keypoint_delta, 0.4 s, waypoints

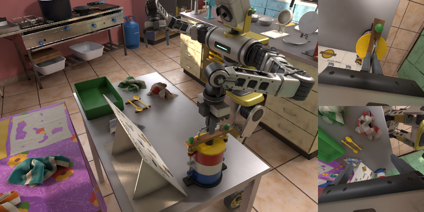R -25 449 1295, 9 91 -41, 98 0 22, 110. L 158 528 635, 0 100 0, 45 0 -90, 7. Base. Camera 757, -2 56 83, 100 4 0

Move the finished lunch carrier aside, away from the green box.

R500499500 L500494500499500507505500495
